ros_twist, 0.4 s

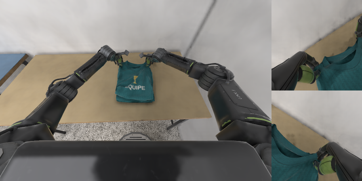R 676 -93 105, 8 14 -99, 100 5 9, 0, tips 17 45 121, 21 60 125, 3 59 125, -13 55 122, -28 57 109. L 655 115 129, 6 -14 -99, -100 0 -6, 0, tips 17 -46 122, 22 -60 126, 4 -56 124, -12 -52 122, -28 -54 109. Base. Head 0 57. Camera 95 0 628, 54 0 -84, 0 -100 0

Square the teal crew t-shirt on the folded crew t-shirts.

right_twist: {linear: {x: 0.015, y: -0.007, z: -0.030}, angular: {x: 0.00, y: -0.05, z: -0.01}}
right_gripper: {position: 0.000}
right_thumb: {thumb_x: 0.000, thumb_y: -0.003, thumb_z: 0.001}
right_index: {index_x: 0.000, index_y: 0.000, index_z: 0.000}
right_middle: {middle_x: 0.000, middle_y: 0.000, middle_z: 0.000}
right_ring: {ring_x: 0.000, ring_y: 0.000, ring_z: 0.000}
right_little: {little_x: 0.000, little_y: 0.000, little_z: 0.000}
left_twist: {linear: {x: 0.002, y: -0.009, z: -0.010}, angular: {x: 0.00, y: -0.03, z: 0.00}}
left_gripper: {position: 0.000}
left_thumb: {thumb_x: 0.000, thumb_y: 0.000, thumb_z: 0.000}
left_index: {index_x: 0.000, index_y: 0.000, index_z: 0.000}
left_middle: {middle_x: 0.000, middle_y: 0.000, middle_z: 0.000}
left_ring: {ring_x: 0.000, ring_y: 0.000, ring_z: 0.000}
left_little: {little_x: 0.000, little_y: 0.000, little_z: 0.000}
cmd_vel: {linear: {x: 0.000, y: 0.000}, angular: {z: 0.000}}
head: {pan: 0.00, tilt: 0.00}
